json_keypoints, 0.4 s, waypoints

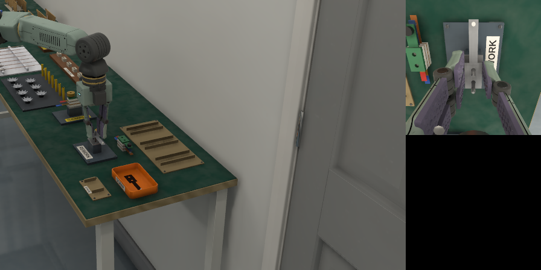R 644 -92 77, 0 0 -100, -100 8 0, 21. Camera -10 -1458 867, 53 71 -47, 82 -58 6
{"arm": {"points": [644.0, -91.2, 196.6, 664.8, -93.2, 76.6, 623.5, -89.9, 76.5]}}

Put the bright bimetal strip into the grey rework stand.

{"arm": {"points": [643.8, -91.4, 186.2, 660.7, -92.8, 66.2, 627.5, -90.2, 66.1]}}
